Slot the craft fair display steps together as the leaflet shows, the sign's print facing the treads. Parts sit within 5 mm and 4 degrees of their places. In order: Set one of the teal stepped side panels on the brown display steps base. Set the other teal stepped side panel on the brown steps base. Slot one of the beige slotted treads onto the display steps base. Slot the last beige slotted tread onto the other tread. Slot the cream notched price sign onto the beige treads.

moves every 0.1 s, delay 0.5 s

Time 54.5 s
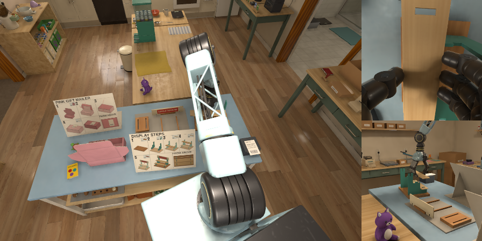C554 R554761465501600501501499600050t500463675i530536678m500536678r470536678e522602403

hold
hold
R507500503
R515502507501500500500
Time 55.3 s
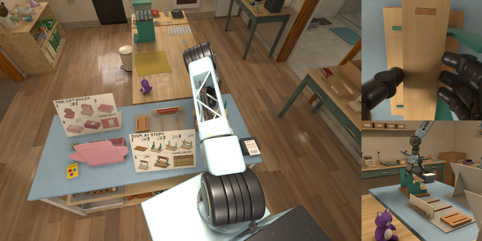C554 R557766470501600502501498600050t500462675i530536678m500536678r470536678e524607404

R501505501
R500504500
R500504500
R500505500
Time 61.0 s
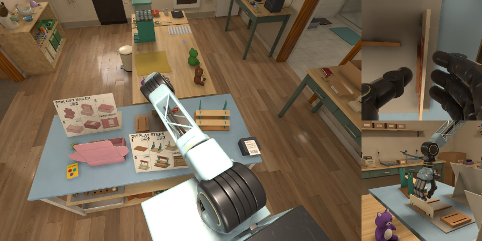C554 R465773490499600508484492598026t500474676i530523678m500523678r470523678e480637392

R500507500t500500501i500499500m500499500r500499500
Rt500502500i500499500m500499500r500499500
Rt500498501r500500501
R500500500t500501500i500499500
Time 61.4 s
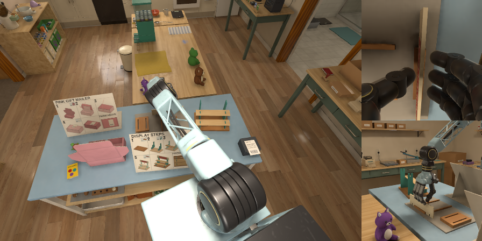C554 R464781491499600508484492598018t500479675i530520678m500520678r470520678e483648392

Rt500504500i500496500m500496500r500496500
Ri500496500r500495500
R500499500t500504500i500496500m500496500r500495500
Rt500504500i500496500m500496500r500495500
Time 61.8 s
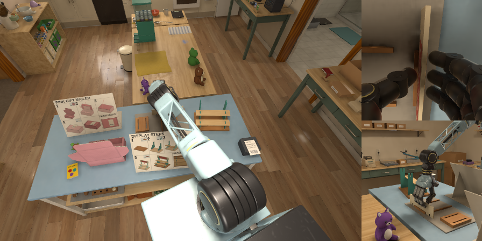C554 R465784491499600508484492598014t500481675i530518678m500518678r470519678e484650392

Rt500504500i500496500m500496500r500495500
Rt500504500i500495500m500496500r500495500
Rt500499500i500501500m500499500r500500499
Rt500507497i500497499m500497499r500496498
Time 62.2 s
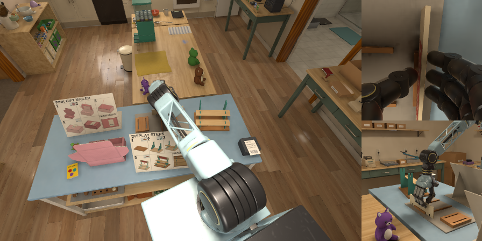C554 R465784491498600508484492598008t500484675i530515678m500515678r470515678e484650392

Rt500516493i500493497m500493497r500492497
Rt500522489i500489495m500490495r500488495
Ri500489495
Ri500488495m500489496r500488495
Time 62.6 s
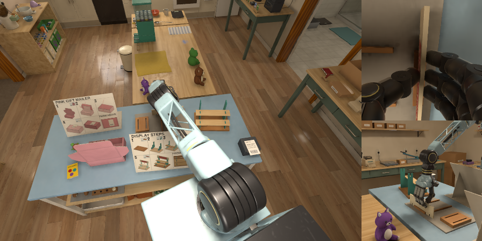C554 R465784491498600508484492598003t500486676i530512678m500512678r470511679e484650392

hold
hold
R500491500
R501481500
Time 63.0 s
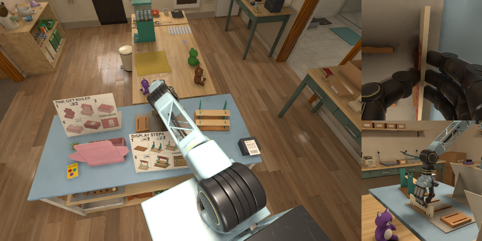C554 R465784491498600508484492598000t500488675i530511678m500511677r470511678e484650392

R508473502
R518470505500501500500e498469503
R529467509500502500500
R537467510499502499500
R541468509499502499500
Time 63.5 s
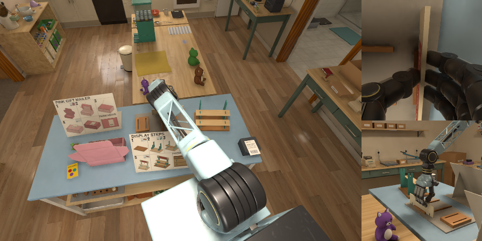C554 R465780491498600509484491598000t500488675i530511678m500511678r470511678e483645392

R542469509500502500500
R542469508500503500500
R542469507499503500500
R543470506499502500500
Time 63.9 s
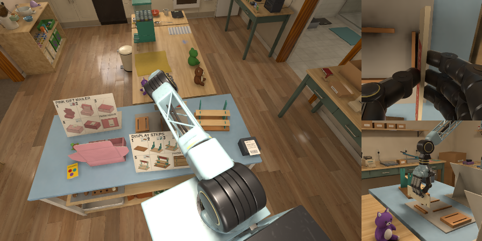C554 R479765495499600509486491599000t500488675i530511678m500511678r470511678e484631395

R544471504500502499500e515475503
R544472501500503499500
R544473498499503500500
R546475495499503500500
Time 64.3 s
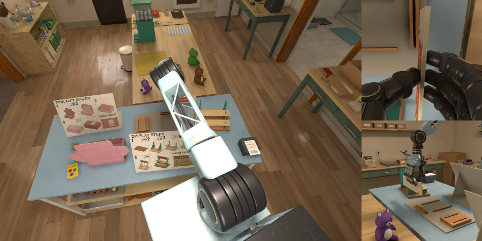C554 R494753498498600509490491599000t500488675i530511678m500511678r470511678e493618398

R547477492
R546480487500502499500
R545484482500503499500
R546488478499503500500e517477498
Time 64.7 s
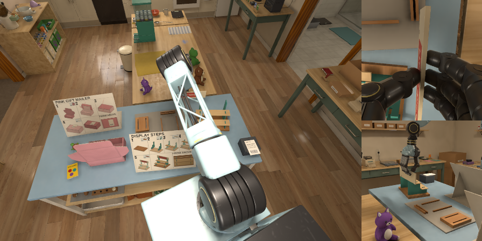C554 R514741499499600509493491599000t500488675i530511678m500511678r470511678e501606399

R546491478499503500500
R541499480
R533506483500502500500
R521511490
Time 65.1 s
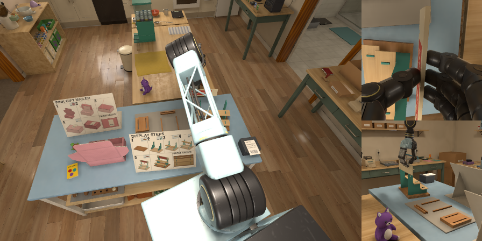C554 R534732494500600509497491600000t500488675i530511678m500511678r470511678e510593399

R510512495499501499500
R502509498
hold
hold
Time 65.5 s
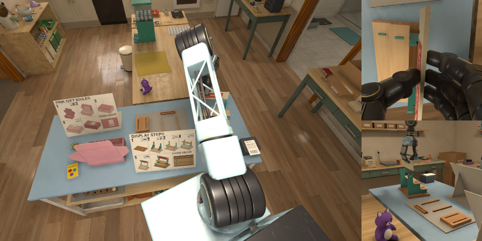C554 R553733484499600509501491600000t500488675i530511678m500511678r470511678e518587399

hold
hold
hold
R504502503502500499500
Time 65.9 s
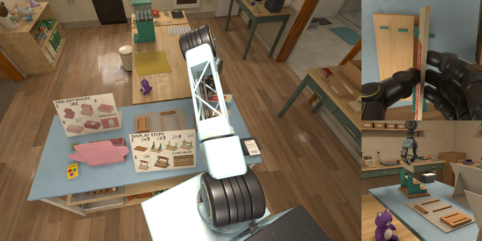C554 R554736484500600508501492600000t500488675i530511678m500511678r470511678e520589400

R507504506503500499500
R506506505
R503507502
R500508500
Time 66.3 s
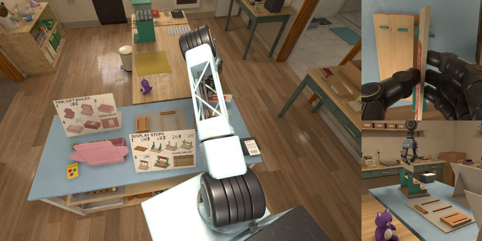C554 R554736484500600508501492600000t500488675i530511678m500511678r470511678e520589400

R499508500
R500510500
R500512500
R500511500
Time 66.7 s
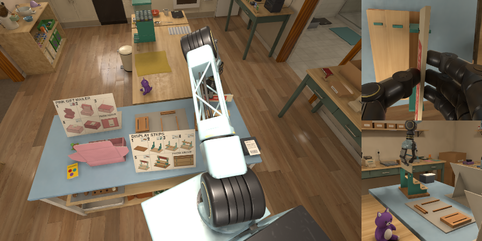C554 R556738486501599510501490599000t500488675i530511678m500511678r470511678e521591401

R500508500
R500506500t500519491m500489495
R500507500
R500509500
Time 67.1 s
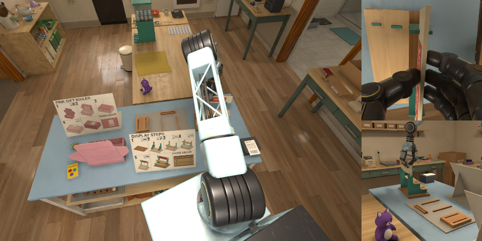C554 R556744486501599510501490599000t500488675i530511678m500511678r470511678e522595402

R500509500
R500505500
R500501500
hold
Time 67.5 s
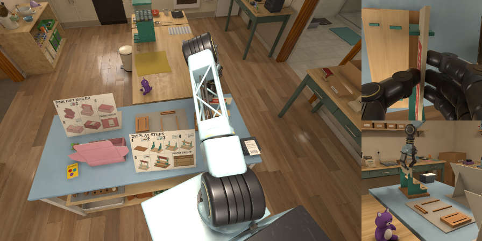C554 R556746486501599511501489599000t500488675i530511678m500511678r470511678e522597402

hold
Rt500510496i500494498m500494498r500494498
Rt500501500i500499500m500499500r500499500
Rt500499500i500501500m500501500r500501500
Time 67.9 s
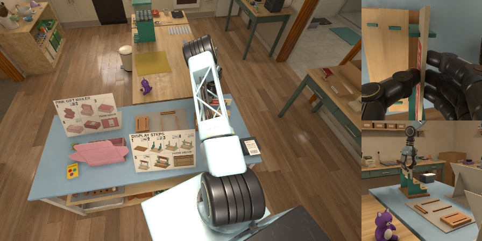C554 R557749486501599511501489599001t500487675i530511678m500511678r470511678e523599403

hold
Rt500500499i500501499m500501499r500501499
Rt500499500i500501500m500501500r500501500
Rt500495500i500505500m500505500r500505500
Rt500493500i500506500m500506500r500506500
hold
Rt500497500
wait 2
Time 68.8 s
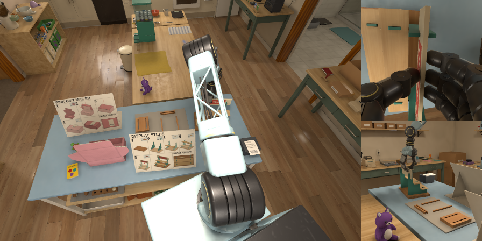C554 R557749486501599511501489599006t500484676i530514678m500514678r470514678e523599403

hold
hold
R500491499t500496500i500504500m500504500r500504500
R500481498t500497500i500502500m500502500r500502500e494486496
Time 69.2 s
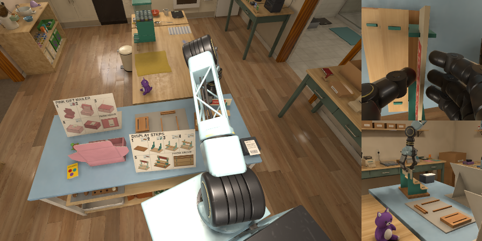C554 R557749486501599511501489599016t500479676i530519678m500519678r470519678e523599403

R499470495t500495500i500505500m500505500r500505500
R499463489t500493500i500507500m500507500r500507500
R499457481t500490500i500510500m500510500r500510500
R499458473t500488500i500511500m500511500r500511500
R498463471t500488500i500511500m500512500r500512500
R498469473t500490500i500510500m500510500r500510500
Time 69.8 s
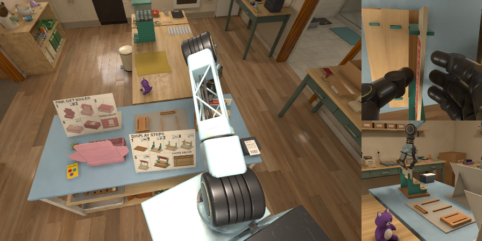C554 R556741485501599511501489599022t500476676i530522678m500522678r470522678e521593401

R499478480t500493500
R499485487
R500493493
R500498498
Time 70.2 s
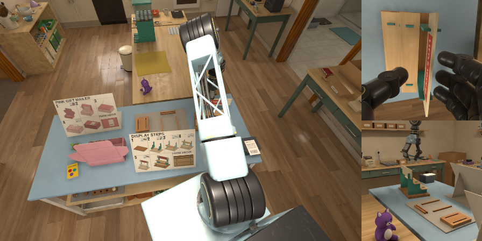C554 R556722473501599512501488599050t500462676i530536678m500536678r470536678e520573394

hold
hold
hold
hold
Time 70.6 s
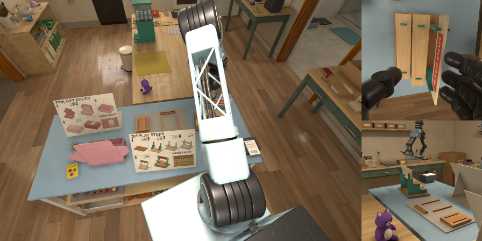C554 R555717468501599511501489599059t500458676i530540678m500540678r470540678e519565389

hold
hold
hold
hold
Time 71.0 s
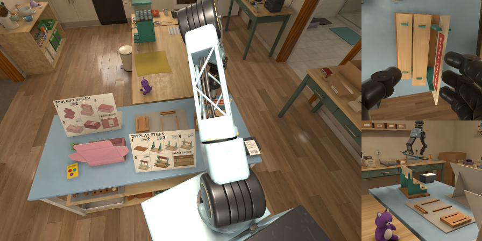C554 R555717468501599511501489599059t500458676i530540678m500540678r470540678e519565389

hold
hold
hold
hold
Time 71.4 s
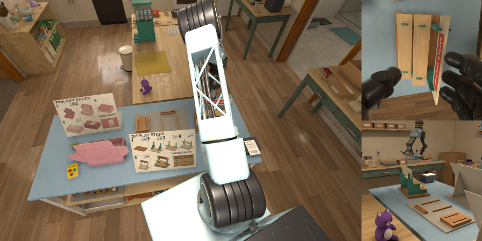C554 R555717468501599511501489599059t500458676i530540678m500540678r470540678e518565389

hold
hold
hold
hold
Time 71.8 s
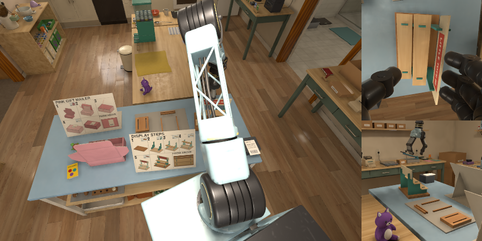C554 R555717468501599511501489599059t500458676i530540678m500540678r470540678e518565389

done
